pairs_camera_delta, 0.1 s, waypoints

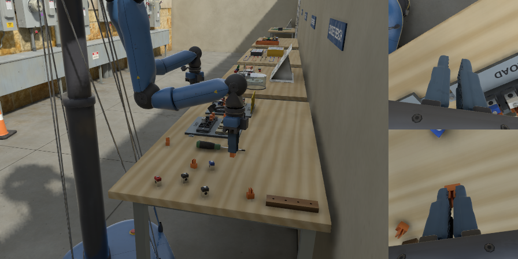R 136 66 1182, 0 94 34, 41 -31 86, 9. L 2 -200 1902, -1 94 35, 82 -20 54, 14. Base. Camera 564, 0 -94 -34

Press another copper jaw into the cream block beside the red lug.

R: position x=+2 y=-33 z=+69 rotation rx=+0.2 ry=+1.5 rz=+0.7 grip=-9 | L: position x=+0 y=+0 z=-1 rotation rx=+0.0 ry=+0.3 rz=+0.1 | base forward=+0 left=+0 turn_left=+0.0
